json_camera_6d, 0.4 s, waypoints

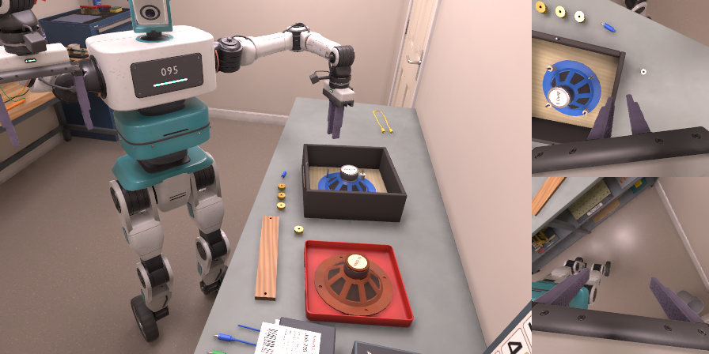R -444 -97 776, -2 83 56, -82 31 -49, 128. L 232 -152 1274, 0 83 55, -31 -52 79, 26. Base. Camera 717, 2 -83 -55
{"right": {"position": [-0.444, -0.097, 0.776], "rotation": [0.577, 0.462, -0.674, -0.817, 0.308, -0.488], "gripper": 0.128}, "left": {"position": [0.232, -0.152, 1.274], "rotation": [-0.952, 0.165, -0.259, -0.307, -0.525, 0.794], "gripper": 0.026}, "base": [0.000, 0.000, 0.000]}

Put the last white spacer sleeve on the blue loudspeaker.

{"right": {"position": [-0.444, -0.097, 0.776], "rotation": [0.577, 0.461, -0.675, -0.817, 0.308, -0.488], "gripper": 0.128}, "left": {"position": [0.172, -0.143, 1.350], "rotation": [-1.000, -0.007, -0.011, -0.005, -0.553, 0.833], "gripper": 0.026}, "base": [0.000, 0.000, 0.000]}
